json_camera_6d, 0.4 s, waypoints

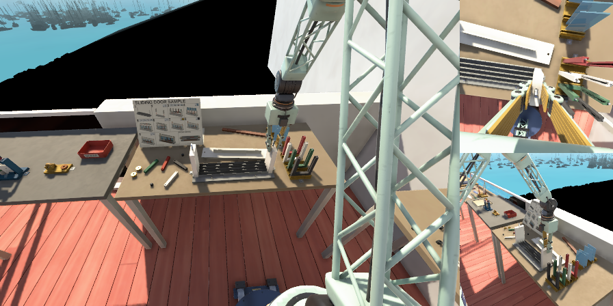R 224 -33 915, 0 72 69, 100 -5 5, 25. Base. Camera 783, 0 -72 -69
{"arm": {"position": [0.224, -0.033, 0.915], "rotation": [-0.072, -0.692, 0.719, 0.997, -0.049, 0.053], "gripper": 0.025}, "base": [0.000, 0.000, 0.000]}

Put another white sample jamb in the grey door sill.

{"arm": {"position": [0.224, -0.033, 0.914], "rotation": [-0.072, -0.693, 0.717, 0.997, -0.049, 0.052], "gripper": 0.038}, "base": [0.000, 0.000, 0.000]}
